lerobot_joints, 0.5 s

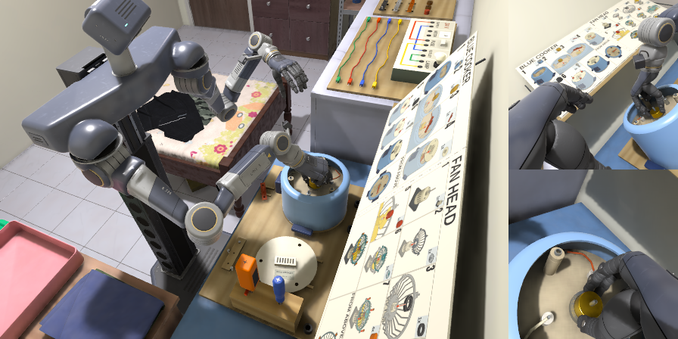R joints -1 71 -77 76 41 -69 59, 525 145 148, -4 13 -99, 94 34 1, 27, tips 15 24 124, 24 65 125, 7 67 125, -10 43 56, -22 42 51. L joints 96 39 -34 111 104 -94 -39, 362 359 313, 50 -36 -79, -64 46 -62, 96, tips 15 12 123, 21 -106 124, 4 -106 125, -13 -107 122, -28 -104 102. Torso joints 592. Base. Camera 758 -603 1003, -37 60 -71, 90 42 -10
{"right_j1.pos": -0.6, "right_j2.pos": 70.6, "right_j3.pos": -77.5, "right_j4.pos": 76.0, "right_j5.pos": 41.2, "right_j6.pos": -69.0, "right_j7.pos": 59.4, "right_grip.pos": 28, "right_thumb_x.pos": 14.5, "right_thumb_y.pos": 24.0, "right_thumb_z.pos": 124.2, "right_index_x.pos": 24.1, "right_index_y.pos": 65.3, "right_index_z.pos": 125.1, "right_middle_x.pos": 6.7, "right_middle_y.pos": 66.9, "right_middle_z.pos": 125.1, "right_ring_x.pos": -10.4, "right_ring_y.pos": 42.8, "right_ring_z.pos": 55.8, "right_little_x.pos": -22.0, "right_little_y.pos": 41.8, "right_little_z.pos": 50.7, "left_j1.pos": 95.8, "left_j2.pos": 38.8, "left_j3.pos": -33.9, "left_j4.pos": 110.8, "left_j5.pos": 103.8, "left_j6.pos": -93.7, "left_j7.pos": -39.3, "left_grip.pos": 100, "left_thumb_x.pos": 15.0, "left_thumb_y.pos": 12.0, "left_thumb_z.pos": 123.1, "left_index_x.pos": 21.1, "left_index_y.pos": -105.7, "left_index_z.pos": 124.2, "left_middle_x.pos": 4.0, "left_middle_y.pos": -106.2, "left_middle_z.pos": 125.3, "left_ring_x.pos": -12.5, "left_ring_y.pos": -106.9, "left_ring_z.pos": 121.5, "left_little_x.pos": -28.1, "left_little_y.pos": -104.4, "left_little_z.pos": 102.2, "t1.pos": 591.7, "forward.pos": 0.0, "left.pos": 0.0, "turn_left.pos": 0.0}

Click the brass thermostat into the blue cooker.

{"right_j1.pos": -0.8, "right_j2.pos": 69.5, "right_j3.pos": -78.0, "right_j4.pos": 75.0, "right_j5.pos": 40.7, "right_j6.pos": -67.9, "right_j7.pos": 59.3, "right_grip.pos": 13, "right_thumb_x.pos": 20.5, "right_thumb_y.pos": 66.0, "right_thumb_z.pos": 105.2, "right_index_x.pos": 20.1, "right_index_y.pos": 43.3, "right_index_z.pos": 117.1, "right_middle_x.pos": 5.7, "right_middle_y.pos": 45.9, "right_middle_z.pos": 116.1, "right_ring_x.pos": -10.7, "right_ring_y.pos": 43.1, "right_ring_z.pos": 55.7, "right_little_x.pos": -21.4, "right_little_y.pos": 41.6, "right_little_z.pos": 50.9, "left_j1.pos": 95.5, "left_j2.pos": 38.9, "left_j3.pos": -34.0, "left_j4.pos": 110.5, "left_j5.pos": 103.7, "left_j6.pos": -93.5, "left_j7.pos": -39.4, "left_grip.pos": 100, "left_thumb_x.pos": 15.0, "left_thumb_y.pos": 12.0, "left_thumb_z.pos": 123.1, "left_index_x.pos": 21.1, "left_index_y.pos": -105.6, "left_index_z.pos": 124.2, "left_middle_x.pos": 4.0, "left_middle_y.pos": -106.2, "left_middle_z.pos": 125.3, "left_ring_x.pos": -12.6, "left_ring_y.pos": -106.9, "left_ring_z.pos": 121.5, "left_little_x.pos": -28.2, "left_little_y.pos": -104.3, "left_little_z.pos": 102.2, "t1.pos": 591.2, "forward.pos": -0.2, "left.pos": -0.1, "turn_left.pos": 0.0}
